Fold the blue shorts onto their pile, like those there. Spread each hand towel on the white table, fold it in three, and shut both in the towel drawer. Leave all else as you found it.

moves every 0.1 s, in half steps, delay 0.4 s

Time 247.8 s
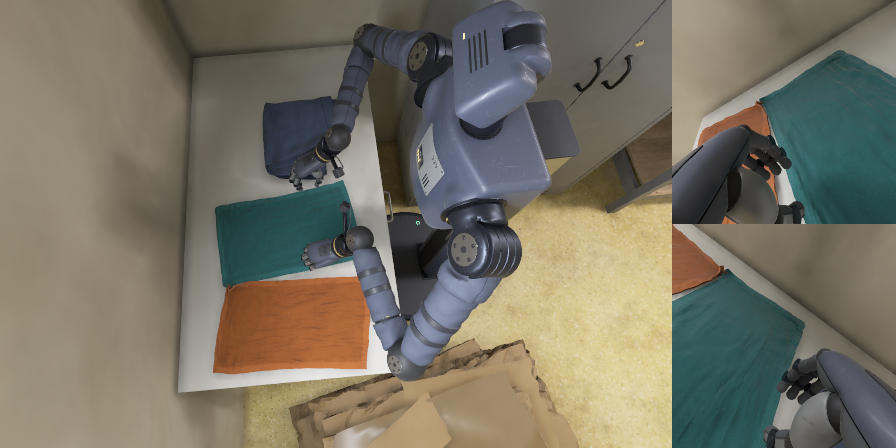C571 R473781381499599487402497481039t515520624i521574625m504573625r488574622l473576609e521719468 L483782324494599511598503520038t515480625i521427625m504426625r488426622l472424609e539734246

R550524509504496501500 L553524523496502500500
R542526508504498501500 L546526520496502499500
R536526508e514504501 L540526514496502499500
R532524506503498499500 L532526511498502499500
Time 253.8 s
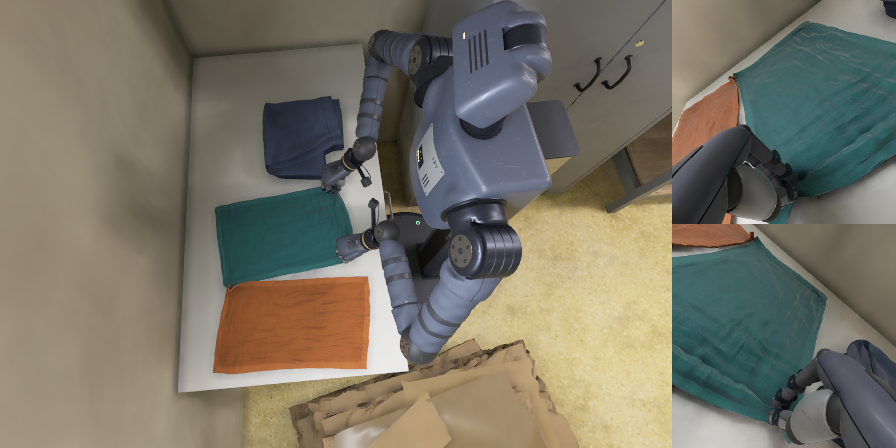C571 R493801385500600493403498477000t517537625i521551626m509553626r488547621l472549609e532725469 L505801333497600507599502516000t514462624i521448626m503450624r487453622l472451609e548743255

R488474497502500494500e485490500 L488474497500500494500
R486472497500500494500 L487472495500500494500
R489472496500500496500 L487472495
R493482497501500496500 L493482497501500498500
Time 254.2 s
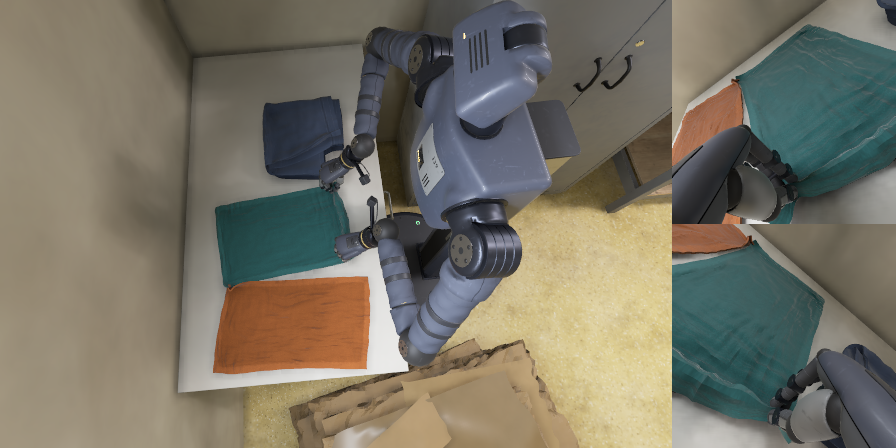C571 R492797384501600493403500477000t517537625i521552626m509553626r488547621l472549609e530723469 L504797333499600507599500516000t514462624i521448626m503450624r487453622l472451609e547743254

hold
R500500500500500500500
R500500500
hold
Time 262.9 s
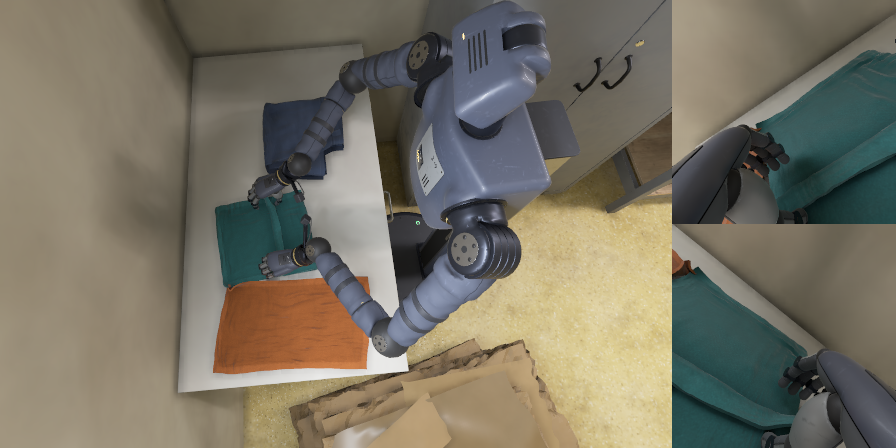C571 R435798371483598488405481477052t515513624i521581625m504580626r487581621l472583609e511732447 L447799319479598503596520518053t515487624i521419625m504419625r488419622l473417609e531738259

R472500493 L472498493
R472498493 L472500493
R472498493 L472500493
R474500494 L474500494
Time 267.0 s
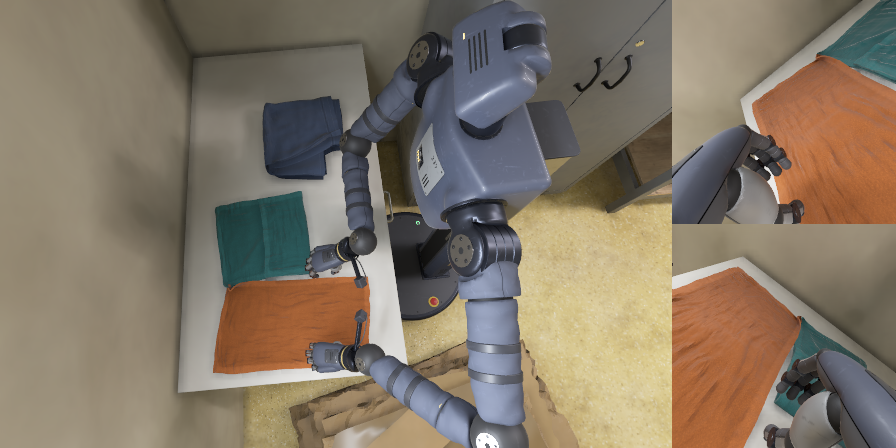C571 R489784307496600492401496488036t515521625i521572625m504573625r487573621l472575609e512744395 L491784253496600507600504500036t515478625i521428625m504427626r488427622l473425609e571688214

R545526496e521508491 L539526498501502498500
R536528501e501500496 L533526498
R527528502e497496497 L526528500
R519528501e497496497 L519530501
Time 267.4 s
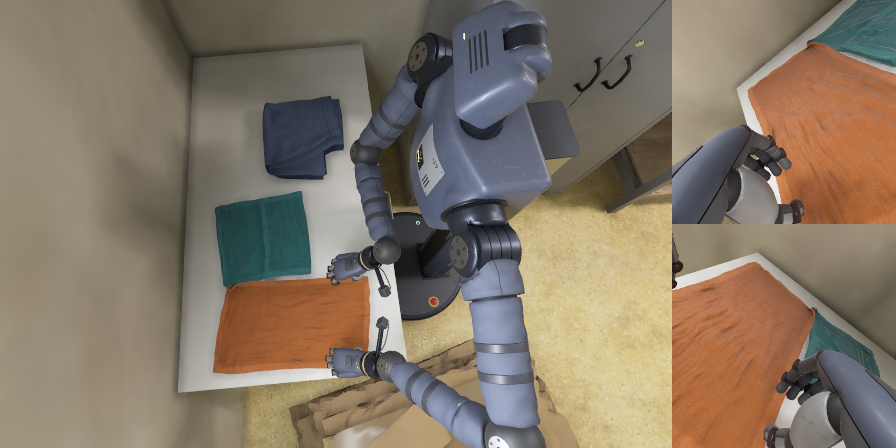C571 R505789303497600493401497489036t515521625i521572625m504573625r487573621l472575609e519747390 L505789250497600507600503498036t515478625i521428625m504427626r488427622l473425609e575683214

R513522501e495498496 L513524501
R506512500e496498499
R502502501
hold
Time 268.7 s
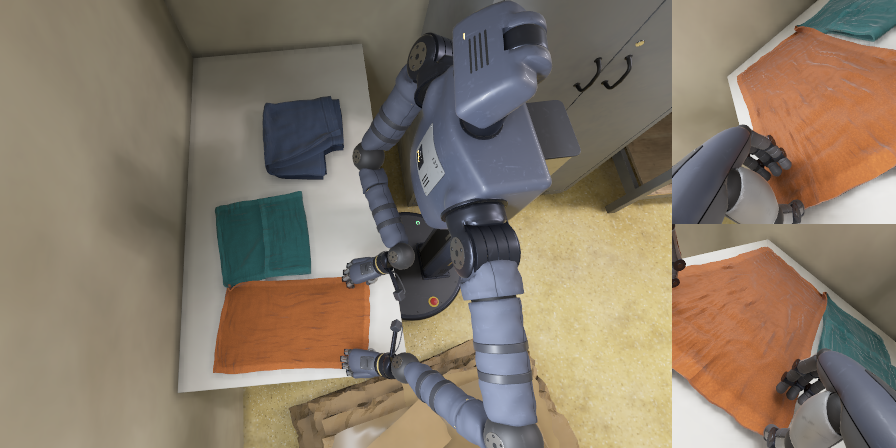C571 R515799303499600493401498489036t515521625i521572625m504573625r487573621l472575609e520747387 L513799249498600507600502497036t515478625i521428625m504427626r488427622l473425609e575688214

hold
hold
R496506500t500505500i500496500m500496501r500496500l500496500 L496506499t500495500i500503500m500504500r500505500l500503500
R494504500500500500500t500506500i500495500m500496500r500495500l500495500 L494506500i500504500m500505500r500506500l500504500
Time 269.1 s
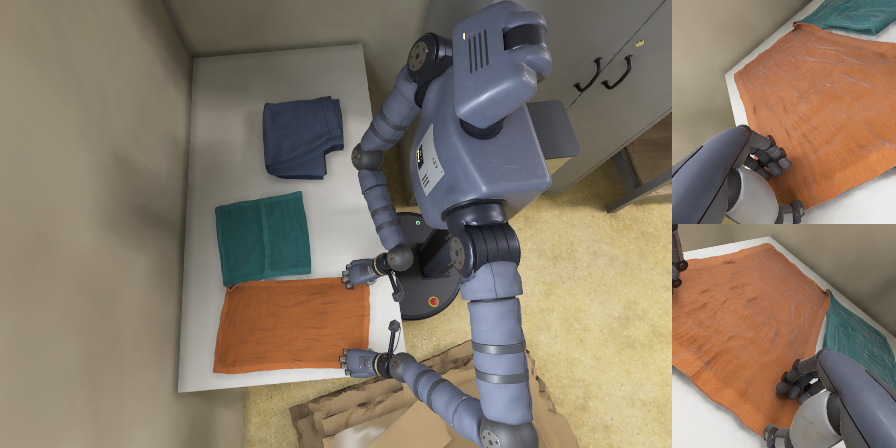C571 R514802302498600493401498489036t515521625i521572625m504573625r487573621l472575609e519746386 L513802249498600507600502497036t515479625i521428625m504428625r488427622l473425609e575691215

R494504500i500495500m500495500l500495500 L494506500t500494500m500505500r500506500l500504500
R494506500t500505500i500495500m500495500r500495500l500495500e509506506 L494506500t500495500i500504500m500505500r500506500l500504500
R493506502t500505500i500495500r500495500l500495500 L494506500t500495499i500504500m500505500r500506500l500505500
R493504502t500505500i500495500m500496500l500495500 L496506500t500495499m500504500r500506500l500505500
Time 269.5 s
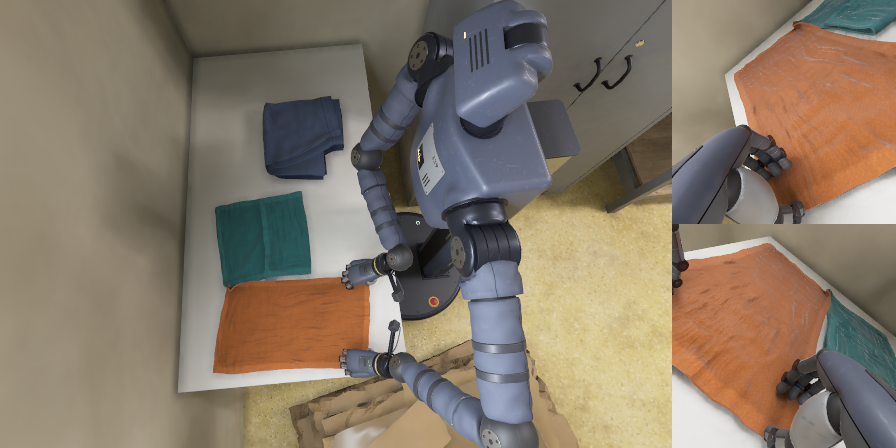C571 R514802302499600493401498489036t515521625i521572625m504572625r487573621l472575609e519746386 L512802249498600507600502497035t515479625i521428625m504429625r488428622l473426609e575691215

R491504501t500505500i500494500m500495500r500495500l500495500 L496506500t500495500i500504500m500504500r500506499l500505500
R491506501t500505500i500494500r500495500l500495500 L494506500i500504500m500504500r500506499l500506500
R493504502t500505500i500494500m500496501l500495500 L494504500t499497500r500506500l500505500
R493504502t500506500i500494500m500496501r500495500l500495500e511506504 L494506500t499496500i500504501m500504501r500505500l500506500
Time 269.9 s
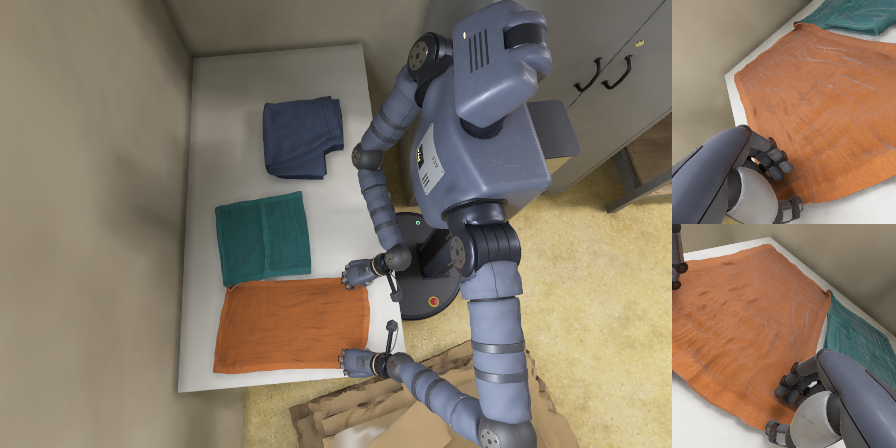C571 R513802302499600492401498489023t515527625i521565626m504566625r487566621l472568609e520746387 L511802249498600507600502497024t515474625i521434625m504435625r488435622l473431609e574691215

R494506500t500506499i500494499m500496500r500495500l500495500 L494506500t499495500m500504501r500505500l500506500
R494506500t500507499i500493499m500495500r500495500l500495500 L496504500i500504500m500503501r500505500l500506500
Rt500508499i500493499m500495500r500495500l500495500 Lt500495500i500506500m500504500r500505500l500506500
Rt500502500m500495500r500495500l500495500 L498506499t500494500i500506500m500505500r500505500l500506500
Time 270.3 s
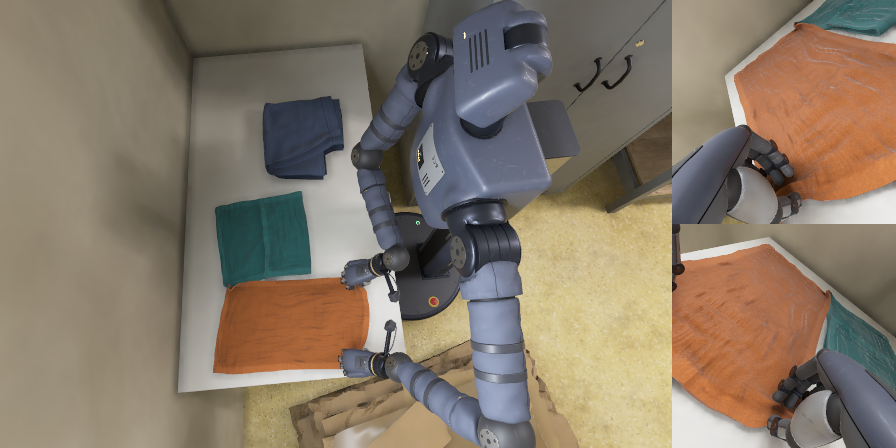C571 R512802302499600493401498489012t515532625i521559626m504560625r487560621l472562609e519746387 L510802249498600507600502497016t516470624i521438625m504440625r488442621l472438609e574692215

Ri500494499m500494500r500495500l500494500 Lt500493500i500506500r500505500l500506500
Rm500494500r500495500l500495500 Lt500494499i500507498m500505500
Rt499502499m500494500r500495500 Lt500497499i500507498m500505500
Rt500514496i499495498m500497498 Lt500493498i500504499m500501499
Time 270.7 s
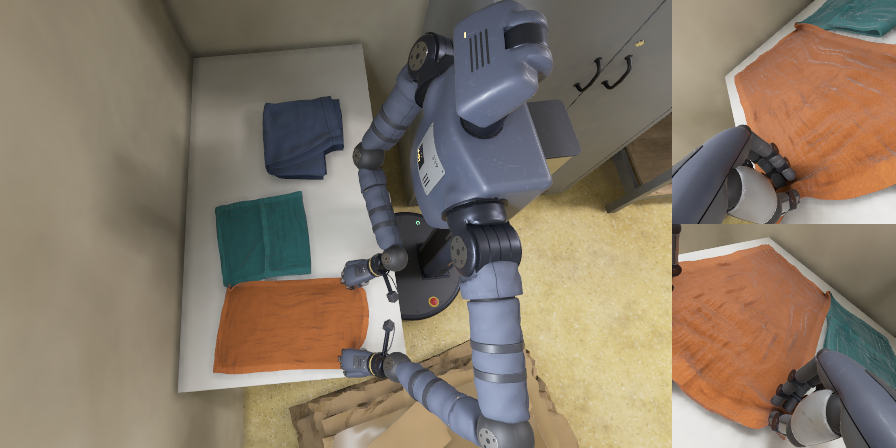C571 R511802302499600493401498489003t515536625i522553626m504555626r487554622l472556609e520747387 L509802250498600507600502497007t515466625i521443626m504445625r488448622l472445610e574692215

Rt502531488i498486494m501493496 Lt502477492i499510496m500504497
Rt505545477i497478489m501490493 Lt504461482i498518491m501508494
Rt506547473i495475487m501488493 Lt507452472i497525487m501512493
Ri492478488
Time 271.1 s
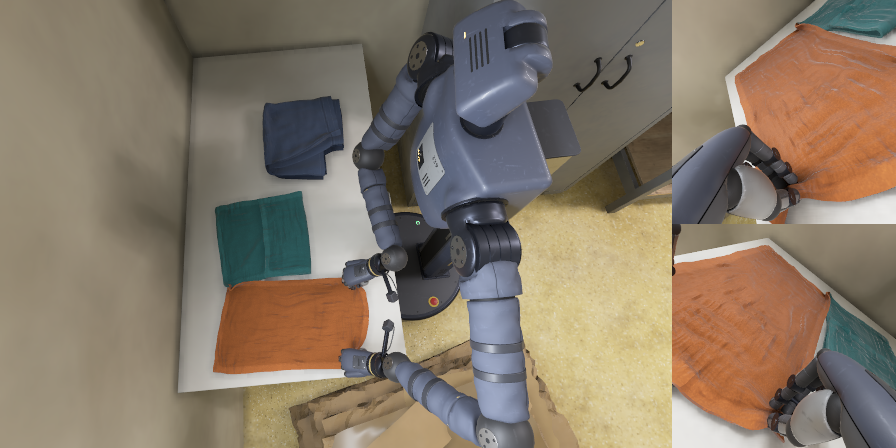C571 R510802302498600492401497489002t516533626i522550626m504550626r487548622l472550609e520747387 L508802250498600507600503497003t515466626i521448626m504448626r488453622l472451610e574692215

Ri495475486m502487493
R499504502i496474486
R499500502t507544474 L501500498t506455473
R499494504e510506506 L501494496i496527486
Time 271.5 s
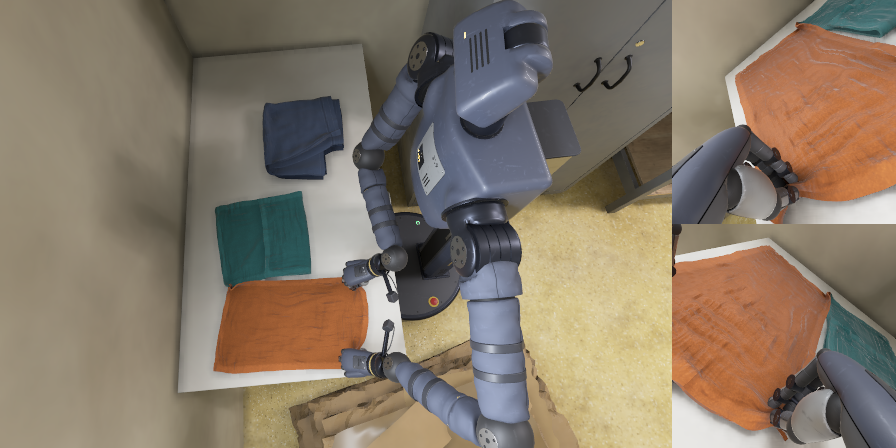C571 R511802302498600492401498489000t514539625i523550626m503550625r487546622l472549609e520747387 L509802250498600507600502497000t515463625i522447626m504448625r488453622l472451610e574692215

R497488503e514510508 L499488497m503512494
R497482501m503486493e510508506 L498482499
R496478500501500498500 L496480500499500497500
R495478502500500496500i496472485 L494478500500500496500
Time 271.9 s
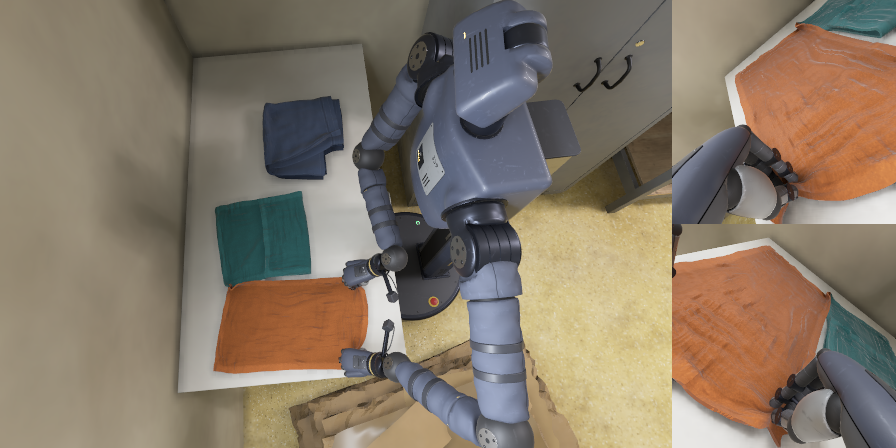C571 R511802302499600493401498489000t514540624i522551626m502550625r487546622l472549609e520747387 L509802250498600507600502497000t515461625i522447626m502449624r488453622l472451610e574692215

R491476501500500496500 L491476501500500496500
R487476499501500496500 L490474498500500494500
R487472499502500494500 L487472499500500494500
R487472499500500494500 L487472501500502496500
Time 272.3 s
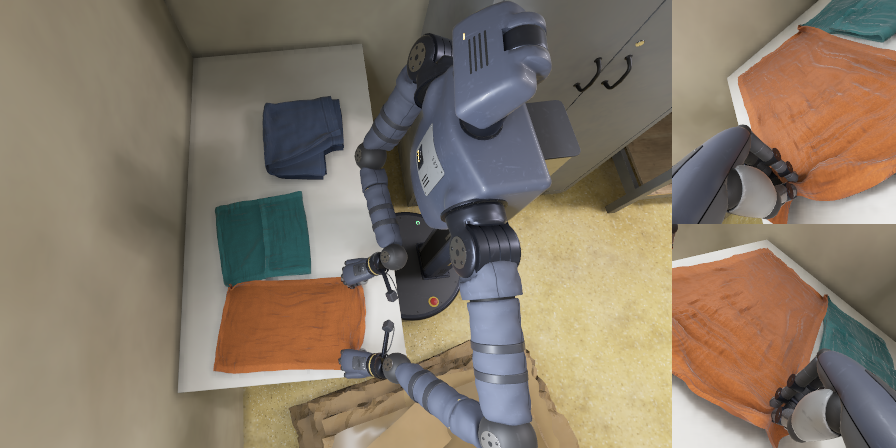C571 R510798302499600493401499489000t514540624i522551626m504550626r487546622l472549609e522748388 L508799249499600507600502497000t514460624i522447626m501449624r488453622l472451610e574689214

R492482499 L491482501
L496492499501500498500
R499500502 L500500500
hold
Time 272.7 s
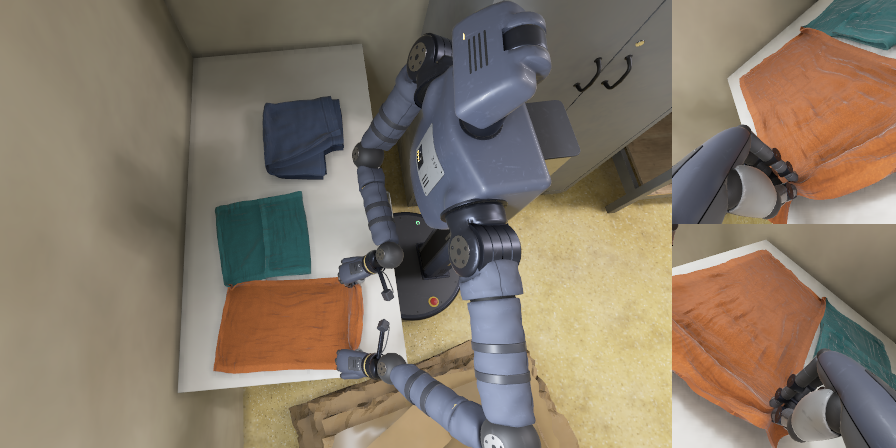C571 R508793302503600494401502489000t514540624i522551626m504550626r487546622l472549609e520747388 L506793249503600507600497498000t514460624i522447626m501449624r488453622l472451610e574685214

hold
R500500500
hold
hold
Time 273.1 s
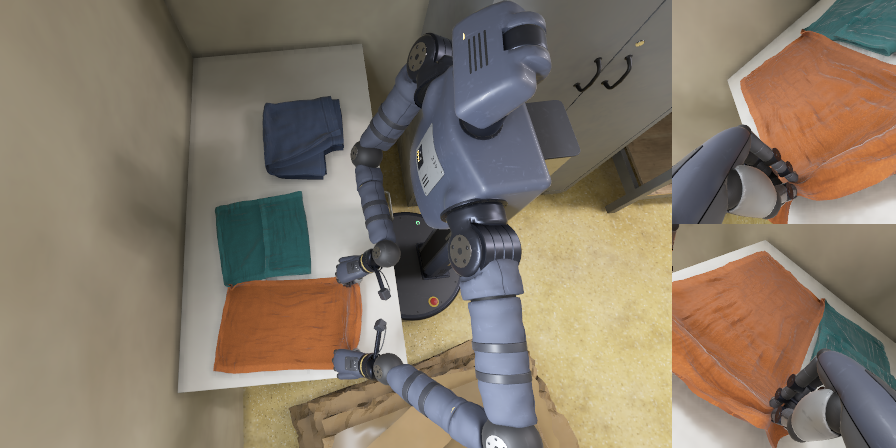C571 R507791302505600493401504489000t514540624i522551626m504550626r487546622l472549609e519747389 L505791249504600507600496497000t514460624i522447626m501449624r488453622l472451610e574684214

hold
Re484490498
Re458474492
Re439460486
Re436452483
Re440448478
Re443444475
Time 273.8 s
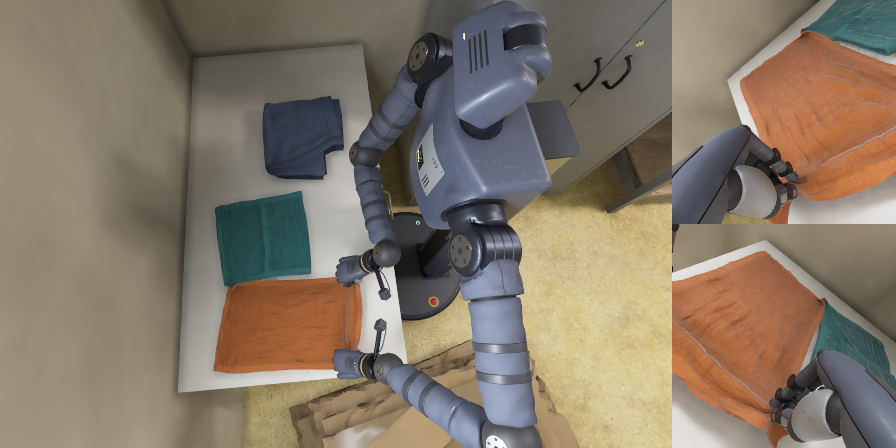C571 R507791302504600493401504489000t514540624i522551626m504550626r487546622l472549609e518746388 L505791249504600507600496497000t514460624i522447626m501449624r488453622l472451610e573684214

Re449442471
Re454438469
R490486498501500496500e461446478 L490488498499500497500
R475470499501500492500e467460498 L474470496498498493500
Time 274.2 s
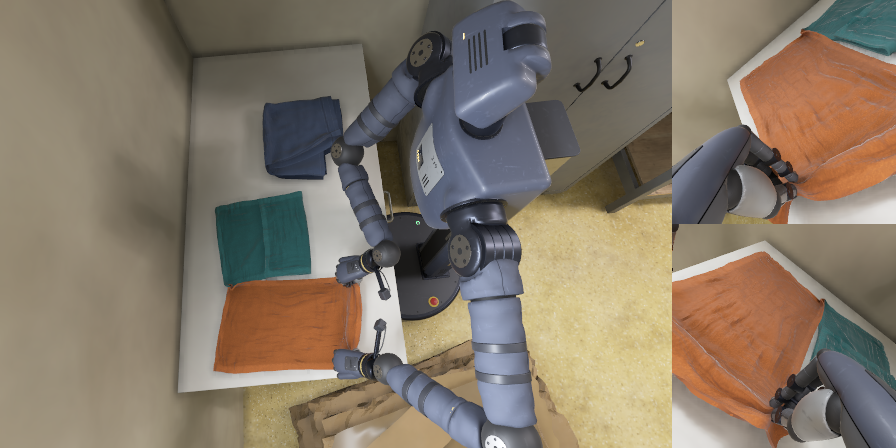C571 R507791302504600493401503489000t514540624i522551626m504550626r487546622l472549609e505736385 L505791249504600507600496497000t514460624i522447626m501449624r488453622l472451610e573684214

R464460499501500487500 L462460498500498489500
R457462500501500487500 L457462500501498487500
R453468499503500488500 L454468501501498487500
R449474497503498488500 L451474498499498487500
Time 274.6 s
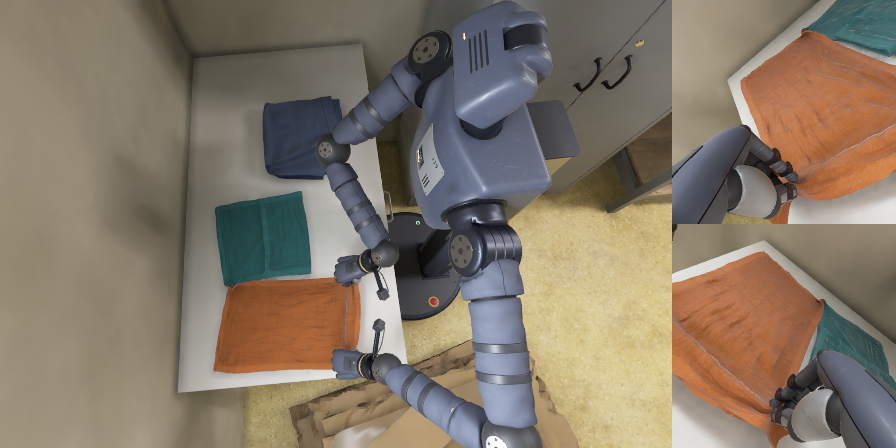C571 R505789302506600494401505489000t514540624i522551626m504550626r487546622l472549609e495724380 L503789249506600507600495497000t514460624i522447626m501449624r488453622l472451610e573684214

R446480496501500487500 L446480496499500487500
R441486496501500486500e482478512 L441484498501500487500
R439492497501500486500e484478509 L438490499501500487500e450530508
R437498497501500486500 L441498498499500487500
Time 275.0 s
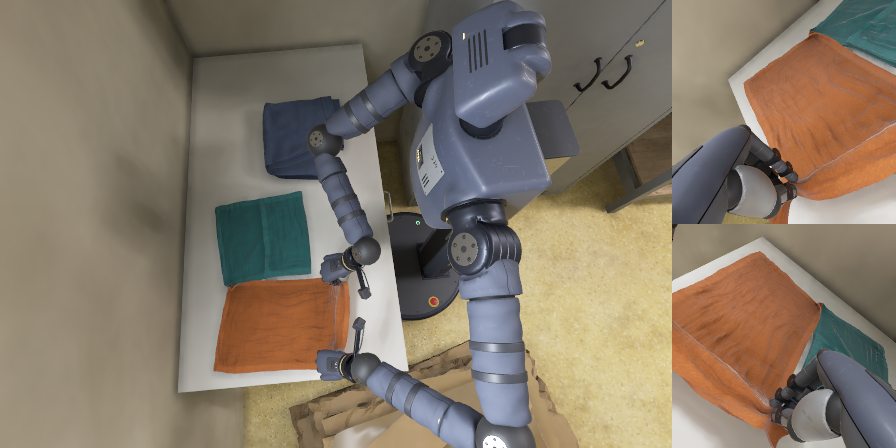C571 R496781301515599495402514489000t514540624i522551626m504550626r487546622l472549609e489719383 L494782248514599507599486499000t514460624i522447626m501449624r488453622l472451610e571684214

R441508498501500486500 L441508498500500485500
R441518498501500486500 L441518498500500485500
R445526498501500487500 L443526497499500487500
R451528498501500487500 L449528497499500487500
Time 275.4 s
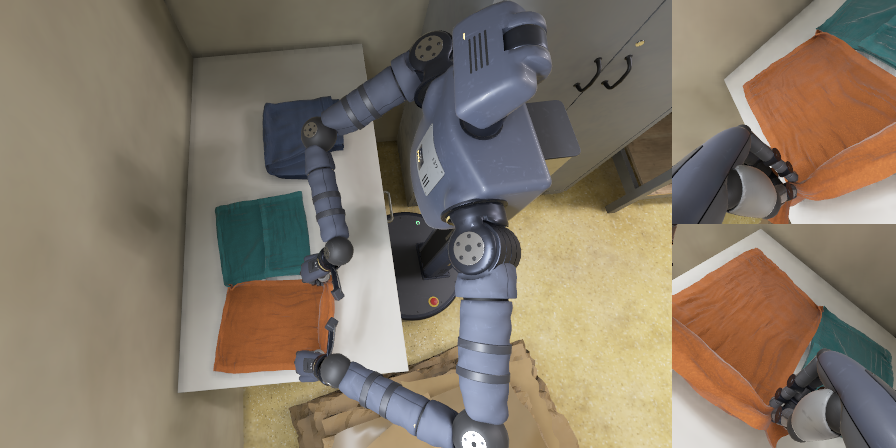C571 R484779301525597496404525489000t514540624i522551626m504551626r487546622l472549609e486714385 L482779248524597507597476499000t514460624i522447626m501449624r488453622l472451610e562691215

R456528498502500490500 L456528498498500488500
R460530497502500490500 L462530498499500491500
R467530498499500491500 L467532498499500491500
R468530498501500492500 L468530498499500491500
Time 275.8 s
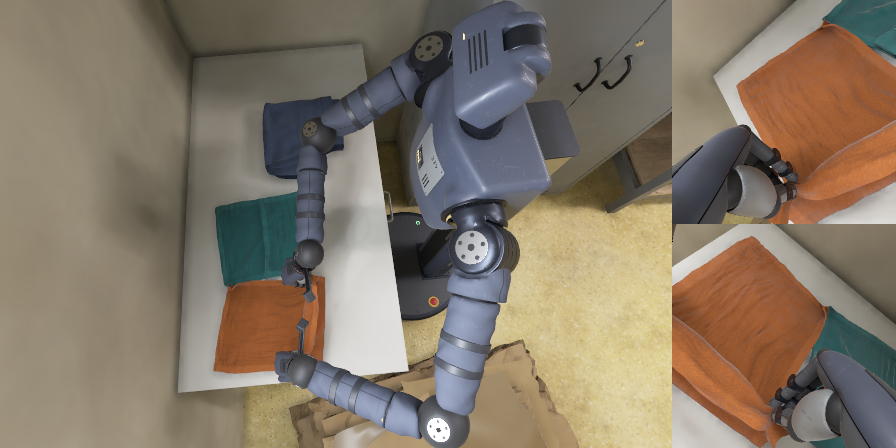C571 R472783300536593497407535489000t514540624i522551626m504551626r487546622l472549609e486714385 L470783247535593507594465499000t514460624i522447626m501449624r488453622l472451610e549699219

R470528499501500492500 L470528499499500491500
R475526499 L474526500
R478526500501500496500 L478524500500500496500
R481524499501500496500 L481522499500500496500
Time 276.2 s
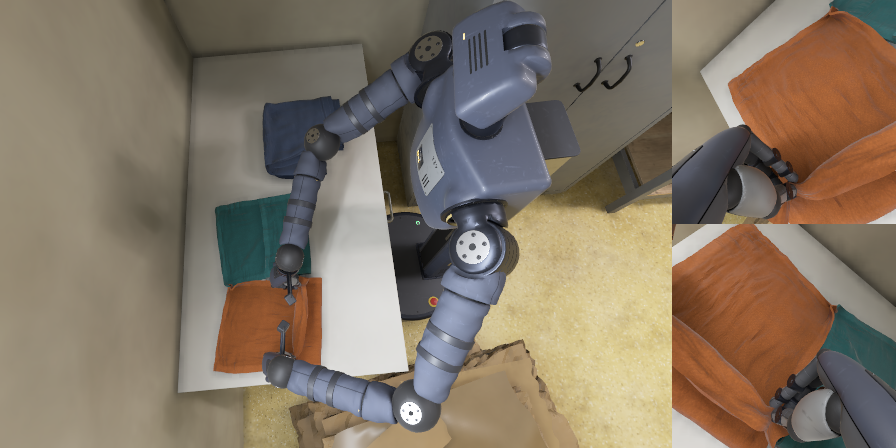C571 R464789300543590498410542490000t514540624i522551626m504551626r487546622l472549609e488715380 L462790247542590507591458499000t514460624i522447626m501449624r488453622l472451610e538706225

R487516499 L487516499
L494508500
hold
hold
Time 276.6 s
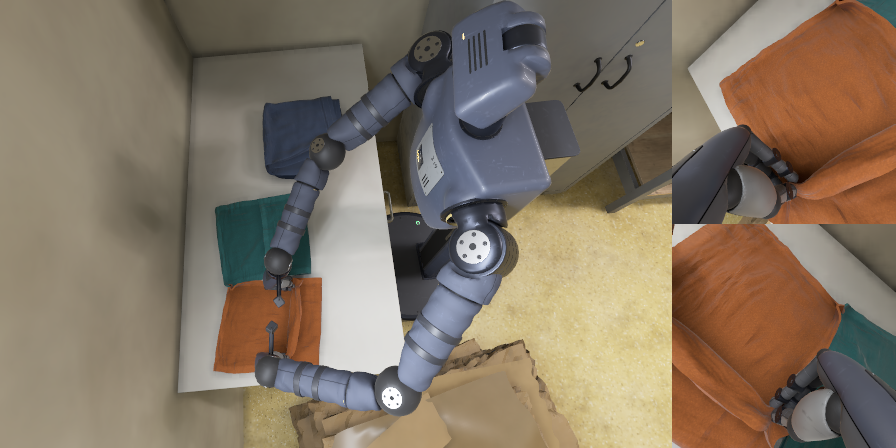C571 R459795300547588499412547490000t514540624i522551626m504551626r487546622l472549609e492715373 L457795247547588507588453499000t514460624i522447626m501449624r488453622l472451610e530710232

hold
hold
hold
R498498499t507542475i496474486m501486492r500501500 L500498500t507458475i496527487m503511495r500499500l500499500
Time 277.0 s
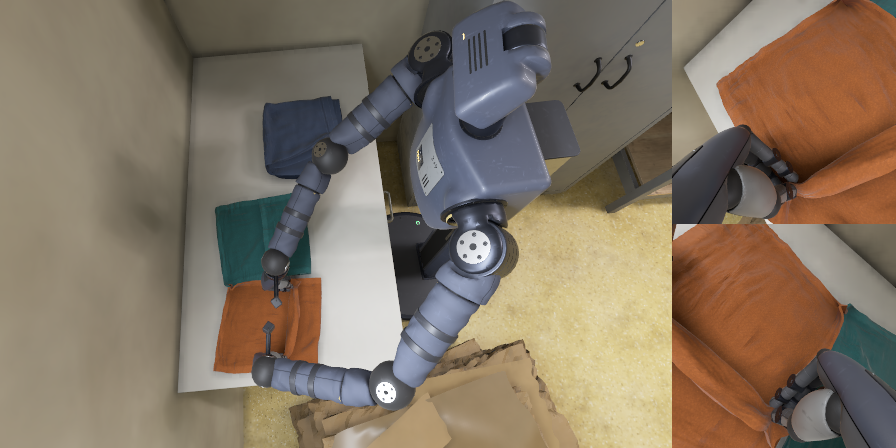C571 R458796299548588499412547490000t514540624i522551626m504551626r487546622l472549609e493715370 L455797247547588507588453499000t514460624i522447626m501449624r488453622l472451610e527711234

R500496500t504526487i498488494m500498496r499510501l498508501 L500494500t504474487i498513494m503501498r499491501l499493501
R500494500t501494499i499511500m500513500r498523502l497520502 L500492500t502504499i499489500m501485501r499479501l498479502
R499494502499500502500t501474500i500527499m500524500r498531501l500529500 L500494500499500502500t501526500i499477499m501476501r499468500l499470500
R500492500t502469501i499527499m501527500r501521500l501524499 L500494500t501531500i499473498m501475500r500476499l501475499
R500494500499500502500i499522499r502509498 L502494501499500502500t500526500i499479498r501487499l502486498
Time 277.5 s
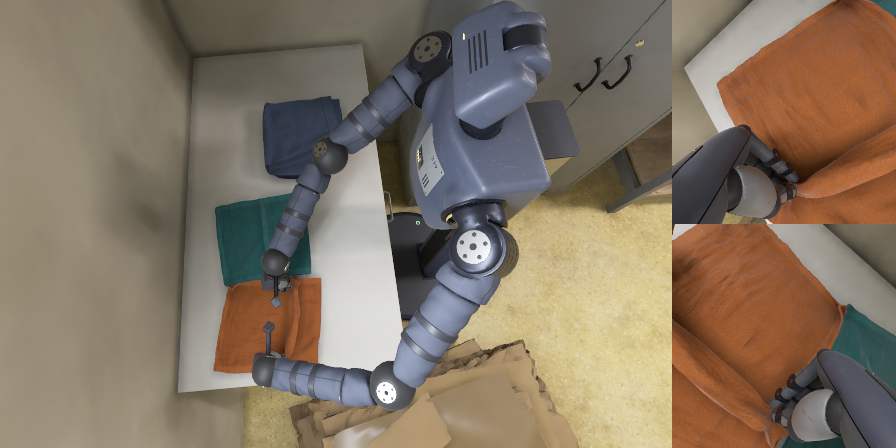C571 R457796299547588499412547490000t514540624i522551626m504551626r487547622l472549609e493715370 L456797247547588507588453499000t514460624i522447626m501449625r488453622l472451610e527711234

R500494500t500490499i499508499m500509499r502506498l501507499 L502494501t500510500i499491500r501495499l502494499
R502494501499500502500t500499500i500501500m500502500 L500494500501500503500t500501500i500499500
R502494501r500504500 L500494500i500501501
R500494500 L500494500
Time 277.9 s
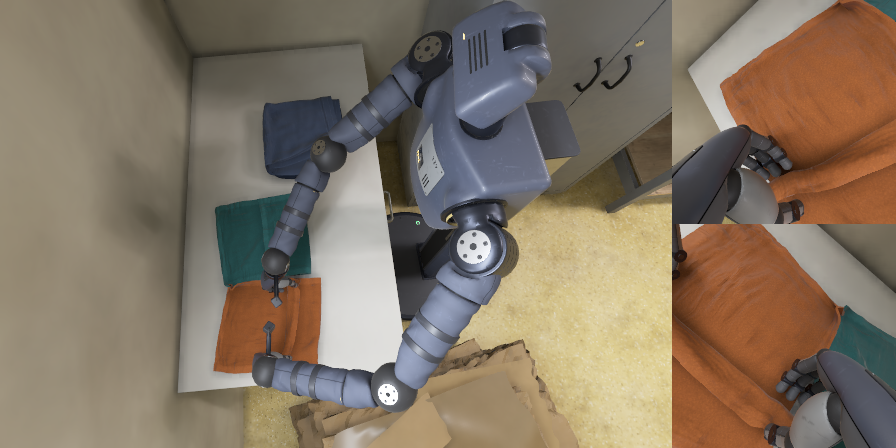C571 R457795299547588498412546490044t515517625i522577625m504576626r486576623l471578610e492715371 L456795246546588506589454499044t515483624i521424625m503424625r487422622l471421610e528711233

R499494502501500503500 L500494500
R500494500 L500494500499500502500
hold
hold
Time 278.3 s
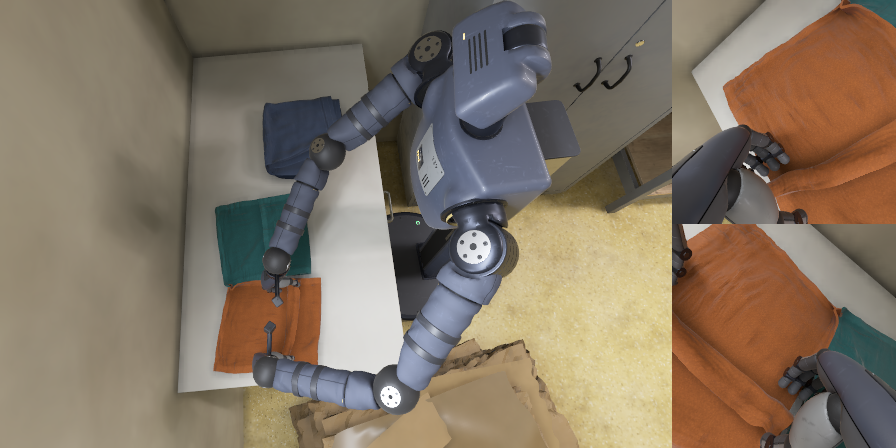C571 R458794299546589498411545490053t515513625i521581625m504581625r487581621l472583609e492715373 L456794246545589507589455499053t515487624i521419625m504420625r487419621l472417610e529710232

hold
hold
hold
R510500502497500514500e488500525 L505500504499500513500
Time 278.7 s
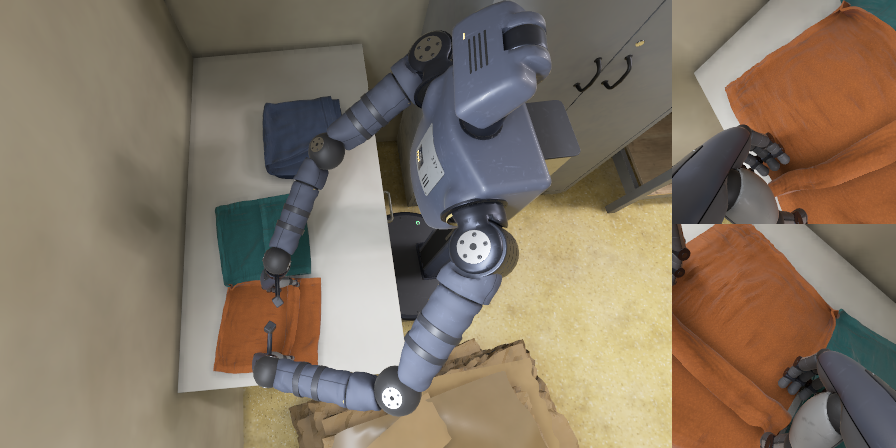C571 R457793299545590499411544490052t515513625i521580625m504581626r487581622l472583609e491715373 L456793246544589506590456499053t515487624i521419626m504420625r487419621l472417610e529710232

R522500504496500526500e485510544 L508498507500500528500
R525500508496500531500e496524543 L510498508500500532500
R524500505496500531500e506534533 L510498508500500532500
R516500502496500533500e514534525 L509500506502500533500
R513504501496500533500e519536518 L506504502502500533500
R508510501496500533500e525538514 L504510500500500532500
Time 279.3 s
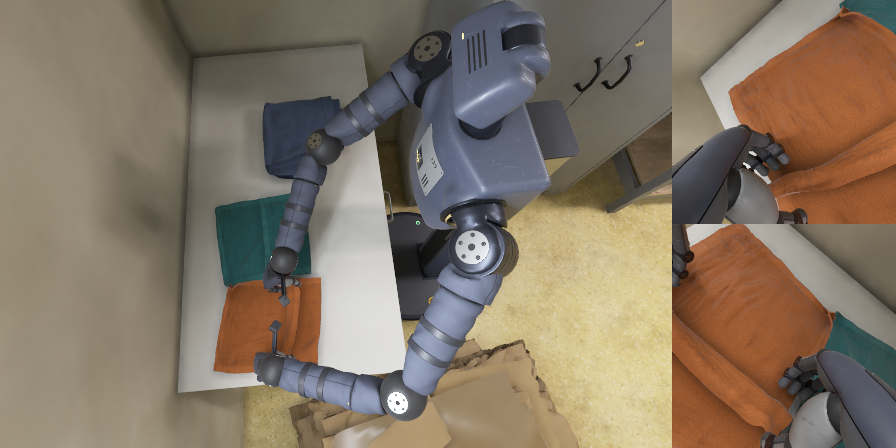C571 R459793300536593497407535489052t515513625i521580625m504581626r487581622l472583609e489715378 L456794247536593506593464499053t515487624i521419626m504420625r487419621l472417610e534709229

R506516502496500531500e529540509 L506516502500500532500
R506518502496500531500e533540504 L506518502500500532500
R504520501496500531500e536540501 L504518501501500530500
R500516500497500525500e530530501 L500514500501500524500
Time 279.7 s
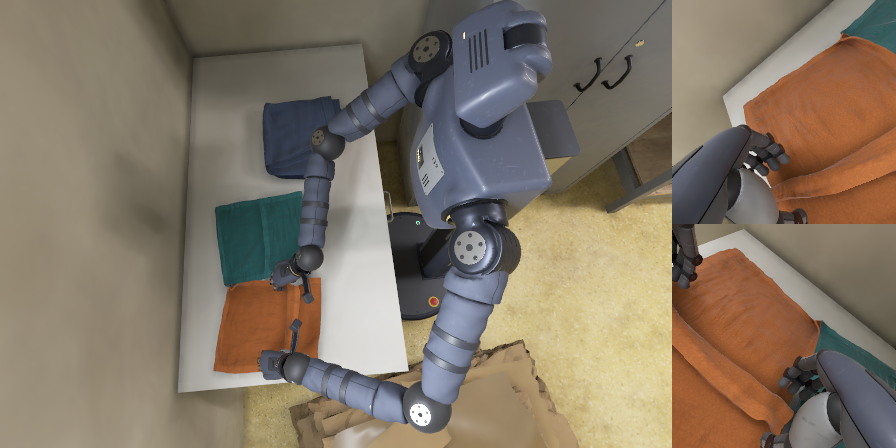C571 R462793300512599494401512489052t515513625i521580625m504581626r487581622l472583609e492723384 L456794248512599507599488499053t515487624i521419626m504420625r487419621l472417610e544708224

R496508499498500516500e518518498 L496508499500500515500
R486502499499500508500e506506496 L487502499499500508500
R477500499 L479500498
R468500500 L475500499
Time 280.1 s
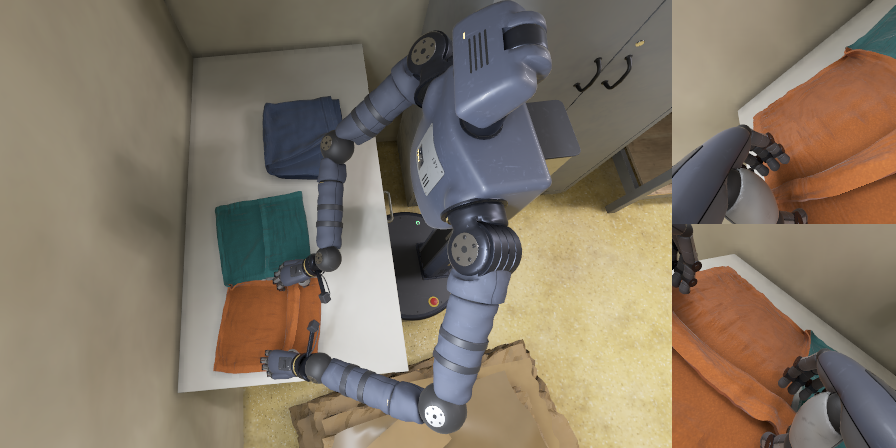C571 R462797300489599492401488489052t515513625i521580625m504581626r487581622l472583609e499731386 L456797248488599507599512499053t515487624i521419626m504420625r487419621l472417610e553713224

R466500499499500502500 L472500500499500502500
R467500498 L470500499
R468500498 L473500498
R470500499 L473500498
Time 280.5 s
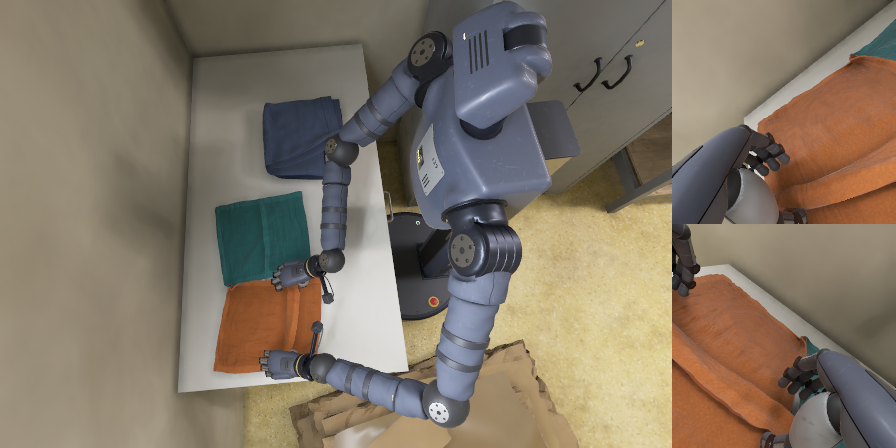C571 R459798300482598491402481489052t515513625i521580625m504581626r487581622l472583609e501733385 L454798248481598507598519499053t515487624i521419626m504420625r487419621l472417610e554717226

R470500499 L475500499500500500500
R470498499 L474500500
R470498499 L474500500e470492505
R472500500 L473500498
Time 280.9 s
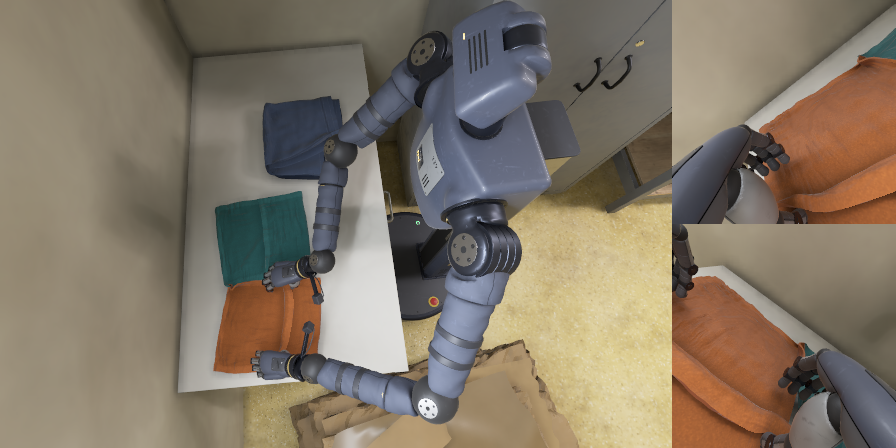C571 R452798300481598491403480489052t515513625i521580625m504581626r487581622l472583609e500731383 L448798248480598507598520499053t515487624i521419626m504420625r487419621l472417610e549717227

R473500498 L474498496
R473500498 L475498499
R475498499 L476498501
R477494499 L477494499
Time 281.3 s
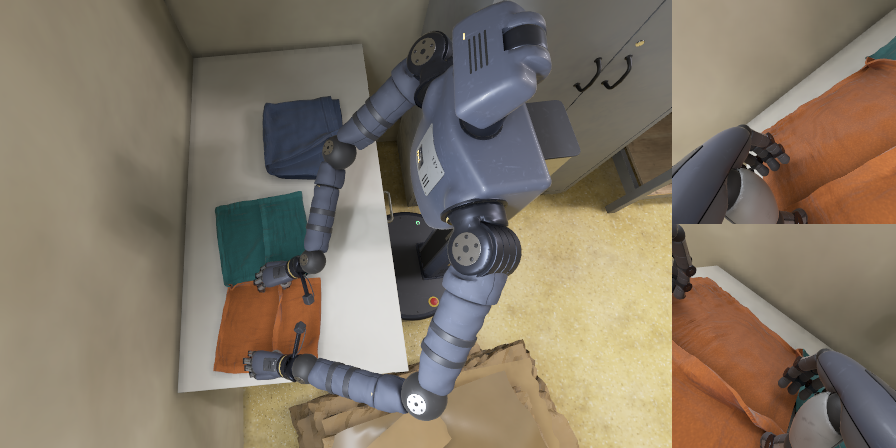C571 R445798299481598491403480489052t515513625i521580625m504581626r487581622l472583609e499730381 L442799248480598507598520499053t515487624i521419626m504420625r487419621l472417610e543716229

R478488500501500498500 L478490500499500497500
R479478498501500496500e485480494 L479480498500500496500
R481474499500500496500e484478498 L484474498500500494500
R489480500e487488499 L491480496
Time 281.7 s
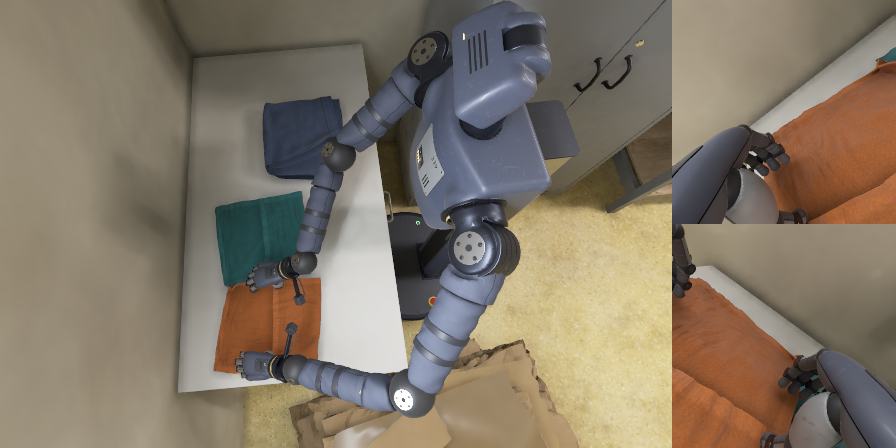C571 R440798299481598491403480489052t515513625i521580625m504581626r487581622l472583609e499728378 L436798247480598507598520499053t515487624i521419626m504420625r487419621l472417610e537715231

R497494501501500498500
hold
hold
R485480526501500498500t500505500i500496500m500496500r500496500l500496500 L486482503499500497500t500495500i500504499m500504500r500504500l500503500
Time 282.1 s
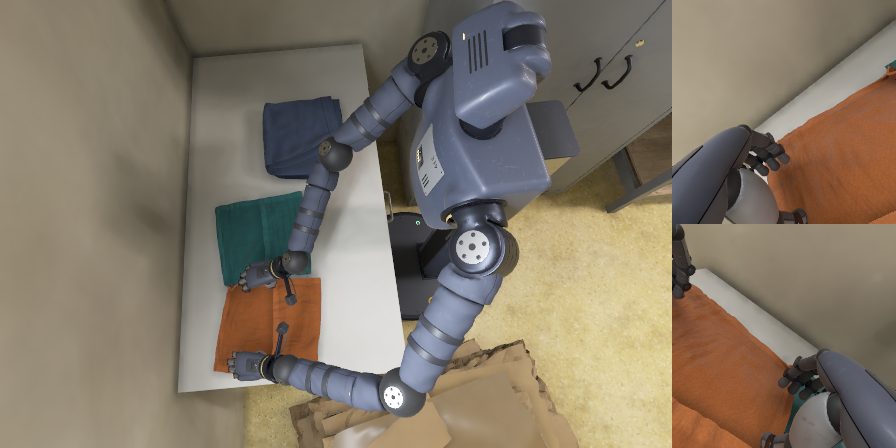C571 R435794299483598491402482489052t515513625i521580625m504581626r487581622l472583609e496724377 L432795247483598507598517499053t515487624i521419626m504420625r487419621l472417610e531710231

R470460555502498494500i500495500m500495500r500495500 L474464505498502495500i500505499r500505500
R459456570503496493500t500505500i500495500m500495500r500495500l500496500 L469458507498502493500t500495500i500505500m500504500r500505500l500503500
R459462570503496493500t500505500i500495500m500495500r500495500l500496500 L469466507498502493500t500496500i500504500m500504500r500505500l500503500
R458472567503498493500t500510498i500495499m500497499l500496500 L470474505498502493500t500496500i500504500m500504500r500503500l500503500
